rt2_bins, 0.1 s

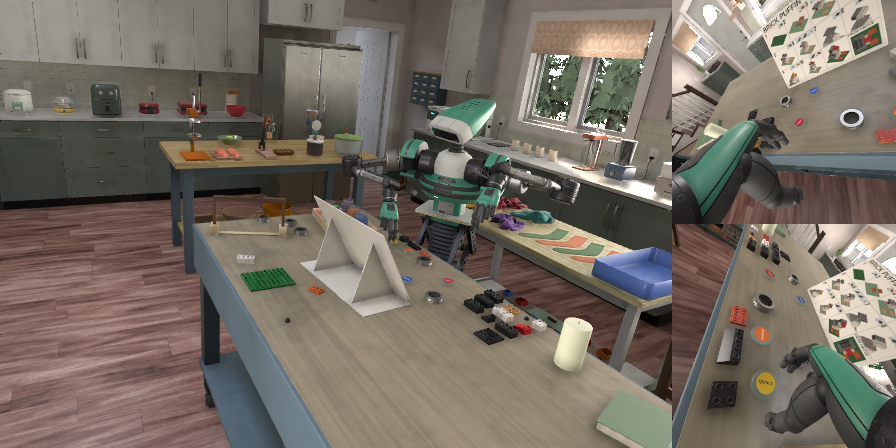R 437 -88 40, 0 -1 -100, 84 54 -1, 69, tips 15 5 124, 24 88 126, 6 89 126, -10 41 66, -22 39 59. L 441 272 193, -1 0 -100, -100 0 1, 65, tips 15 -7 124, 24 -86 126, 6 -87 125, -10 -41 66, -21 -39 60. Base. Camera 2204 705 770, -80 -49 -34, -54 84 8

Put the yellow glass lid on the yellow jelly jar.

0 127 132 126 128 128 128 72 128 128 128 128 128 128 128 128 128 128 128 128 128 128 128 128 128 128 128 128 128 82 128 128 128 128 128 128 128 128 128 128 128 128 128 128 128 128 128 128
